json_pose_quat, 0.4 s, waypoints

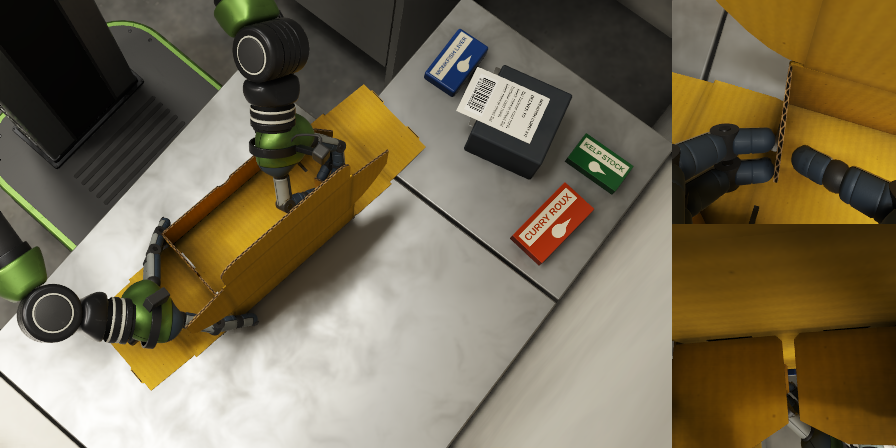R 477 -118 808, 9 83 -56, -99 10 0, 126, tips 0 -87 138, 12 88 137, -12 97 132. L 520 78 823, 58 7 -81, 10 -100 -1, 10, tips 0 14 129, 12 -14 130, -12 -13 130. Base. Camera 764 -189 2030, -16 19 -97, 76 65 1
{"right": {"position": [0.477, -0.118, 0.808], "rotation": [0.350, -0.591, 0.655, 0.315], "gripper": 0.126, "thumb": [0.000, -0.087, 0.138], "index": [0.012, 0.088, 0.137], "middle": [-0.012, 0.097, 0.132]}, "left": {"position": [0.520, 0.078, 0.823], "rotation": [0.021, -0.951, -0.044, -0.307], "gripper": 0.010, "thumb": [0.000, 0.014, 0.129], "index": [0.012, -0.014, 0.130], "middle": [-0.012, -0.013, 0.130]}, "base": [0.000, 0.000, 0.000]}

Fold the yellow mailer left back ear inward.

{"right": {"position": [0.477, -0.118, 0.807], "thumb": [0.000, -0.080, 0.141], "index": [0.012, 0.079, 0.142], "middle": [-0.012, 0.090, 0.136]}, "left": {"position": [0.487, 0.104, 0.884], "rotation": [0.023, -0.951, -0.041, -0.307], "gripper": 0.054, "thumb": [0.000, 0.036, 0.134], "index": [0.012, -0.036, 0.136], "middle": [-0.012, -0.035, 0.135]}, "base": [0.000, 0.000, -0.001]}
